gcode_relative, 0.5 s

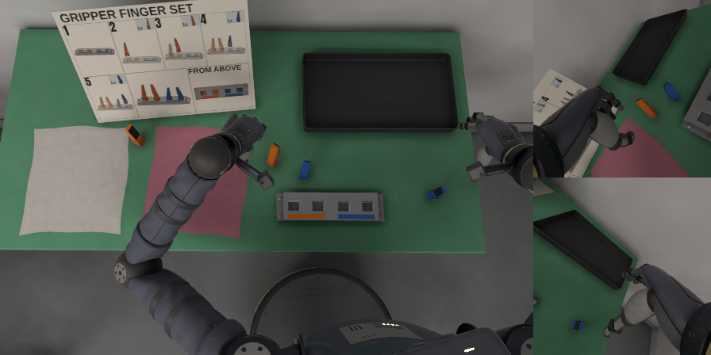R 471 -256 191, 1 0 -100, 100 0 1, 96, tips 15 -12 123, 21 106 124, 4 106 125, -13 107 122, -28 104 102. L 514 212 156, 0 0 -100, -84 54 0, 30, tips 15 -16 124, 16 -77 125, 6 -43 74, -10 -40 66, -21 -39 59. Base. Camera 219 197 1040, 25 -2 -97, -6 -100 0

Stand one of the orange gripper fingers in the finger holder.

T1 G91 G1 X-35.7 Y-64.7 Z7.9
T2 G91 G1 X13.8 Y-48.6 Z-14.0 A0.5 B-0.1 C-8.2 S34.9
